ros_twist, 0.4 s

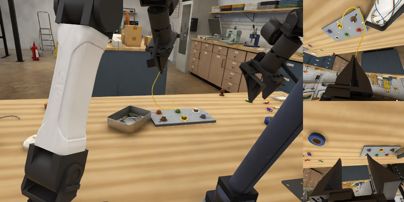R 323 -285 131, 45 15 -88, -33 94 -1, 73. L 429 22 192, 47 -33 -82, 57 82 0, 2. Camera -230 208 338, 91 -22 -35, -21 -98 6

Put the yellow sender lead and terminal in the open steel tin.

right_twist: {linear: {x: 0.000, y: 0.000, z: 0.000}, angular: {x: 0.00, y: 0.00, z: 0.00}}
right_gripper: {position: 0.073}
left_twist: {linear: {x: 0.087, y: 0.202, z: -0.002}, angular: {x: 0.05, y: 0.04, z: -0.36}}
left_gripper: {position: 0.000}
